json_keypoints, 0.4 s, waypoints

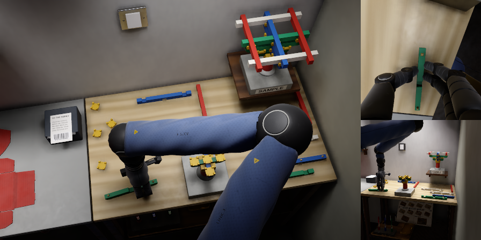R 548 -7 29, -4 -4 -100, -81 -59 6, 10, tips 0 -17 176, 15 16 177, -15 15 178. Base. Camera 169 -286 1343, 44 15 -88, 30 -95 -1
{"arm": {"points": [552.7, -2.8, 148.5, 559.7, 1.8, 27.9, 535.5, -15.8, 29.5], "thumb": [0.0, -17.1, 176.4], "index": [15.2, 15.7, 177.5], "middle": [-15.2, 15.0, 178.2]}, "base": [0.0, 0.0, 0.000]}

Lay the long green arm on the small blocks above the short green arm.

{"arm": {"points": [575.5, -59.0, 292.8, 578.1, -57.3, 172.4, 561.4, -68.3, 173.5], "thumb": [0.0, -6.0, 171.8], "index": [15.2, 8.7, 174.7], "middle": [-15.2, 5.8, 174.9]}}
